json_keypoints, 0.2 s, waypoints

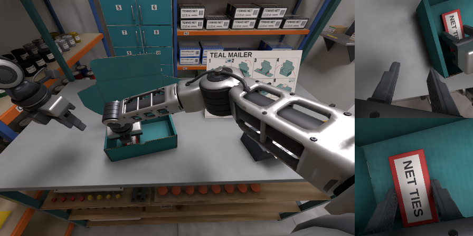R 513 70 26, 34 -1 -94, -1 -100 0, 48. L 496 213 161, 15 -19 -97, -52 -85 9, 40. Base. Head -15 45. Camera 119 -21 497, 68 -18 -71, -26 -97 0
{"right": {"points": [472.3, 71.2, 138.5, 513.5, 104.3, 25.6, 512.5, 36.7, 25.6]}, "left": {"points": [478.3, 236.3, 277.8, 480.2, 187.5, 164.1, 511.6, 238.4, 158.6]}, "base": [0.0, 0.0, 0.000], "head": [-0.260, 0.784]}

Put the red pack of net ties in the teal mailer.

{"right": {"points": [472.4, 69.7, 135.4, 513.7, 98.0, 22.6, 512.9, 40.3, 22.6]}, "left": {"points": [478.3, 236.6, 277.8, 480.2, 187.8, 164.1, 511.5, 238.7, 158.6]}, "base": [0.0, -0.1, 0.000]}
